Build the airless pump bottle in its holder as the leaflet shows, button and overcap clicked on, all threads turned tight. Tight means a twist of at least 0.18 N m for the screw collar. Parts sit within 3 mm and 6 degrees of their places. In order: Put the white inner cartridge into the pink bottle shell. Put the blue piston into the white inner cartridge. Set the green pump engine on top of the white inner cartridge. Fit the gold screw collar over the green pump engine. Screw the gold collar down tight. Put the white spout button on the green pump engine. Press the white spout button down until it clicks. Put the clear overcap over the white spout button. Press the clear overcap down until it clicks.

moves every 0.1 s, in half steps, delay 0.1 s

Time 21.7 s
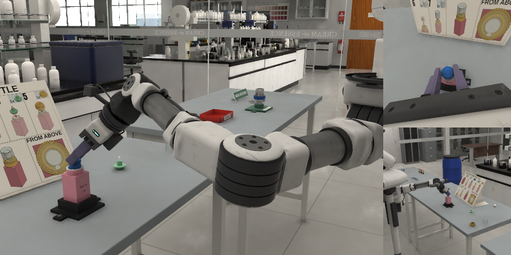C515 R432580471430570512517500599027e520553388

R500504500
hold
hold
R500500500498500500510
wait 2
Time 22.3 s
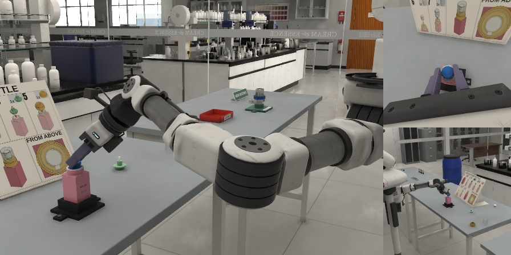C515 R432581471430571512517500599027e520554389

hold
hold
hold
R504492499
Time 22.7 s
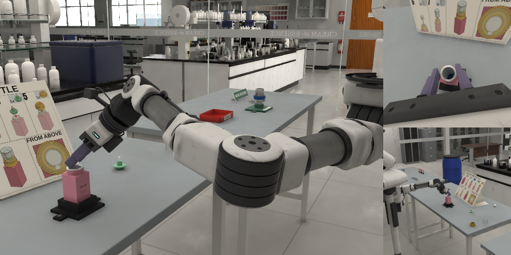C515 R432581471430571512517501599037e520553389

R509480498
R513474505502500500507
R513482515502504500500
R513494535500508500500
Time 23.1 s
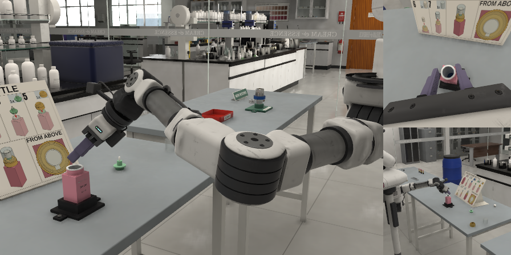C515 R434577471430570512517500599037e521552388

R514504560500512502500e483496523
R520512582500514502500e474498537
R523516595500516502500e470500545
R523522603500518500500
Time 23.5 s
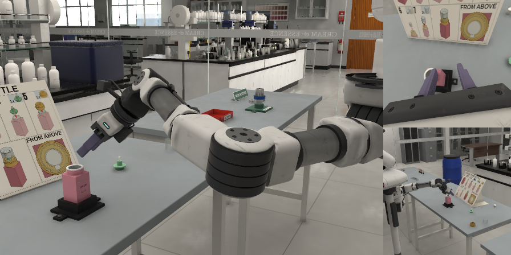C515 R437578485431570518526500597044e517551393

R525524605502518500500
R525524603502516502500
R528524602502516502500
R528526602500516500500
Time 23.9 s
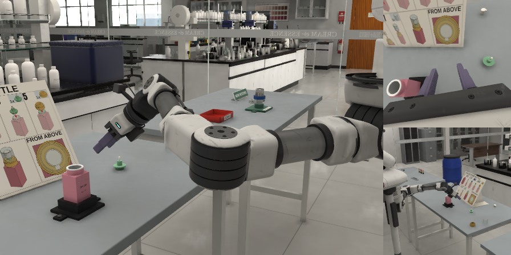C515 R443583506433569527537500593044e511553404

R530528602500518500500
R529528598500518502500
R527526587502516502500
R521522568502514500500
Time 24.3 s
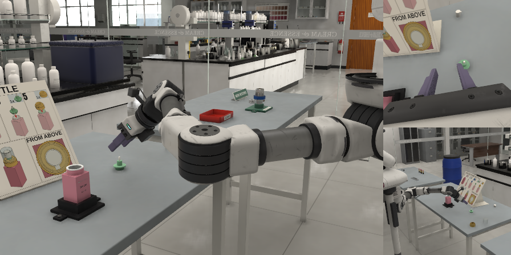C515 R449589527436569535549501587044e506556417

R513516546500512500500
R507510524500508500500
R504504509
hold
